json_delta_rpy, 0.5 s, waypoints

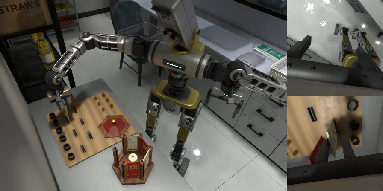R 415 -514 135, 0 0 -100, 89 -46 0, 29. L 221 271 354, 0 0 -100, 0 -100 0, 110. Base. Camera 925 259 1010, -65 -33 -69, -48 88 3

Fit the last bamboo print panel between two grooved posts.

{"right": {"position": {"x": 0.0, "y": -0.3, "z": -1.1}, "rotation": {"roll": 0.0, "pitch": -0.1, "yaw": 0.0}, "grip": 0.01}, "left": {"position": {"x": -0.4, "y": -0.1, "z": -0.3}}, "base": {"forward": -0.1, "left": 0.0, "turn_left": 0.0}}
